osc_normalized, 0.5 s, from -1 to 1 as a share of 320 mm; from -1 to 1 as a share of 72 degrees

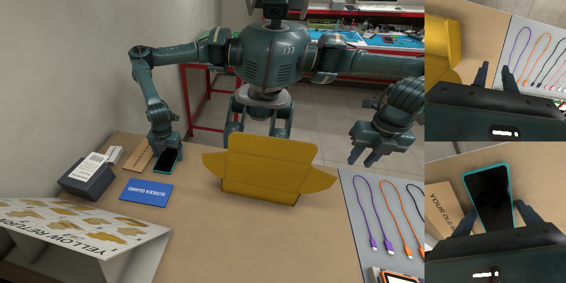R 451 -324 13, 0 -1 -100, -6 100 -1, 90. L 463 286 173, -1 0 -100, 0 100 0, 30. Base. Camera 901 -9 606, -68 -20 -71, -26 97 -2

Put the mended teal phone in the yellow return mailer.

[0.000, 0.000, -0.003, 0.002, 0.000, 0.000, -0.50, 0.000, 0.000, 0.000, 0.000, 0.000, 0.000, 0.45, 0.000, 0.000, 0.000]
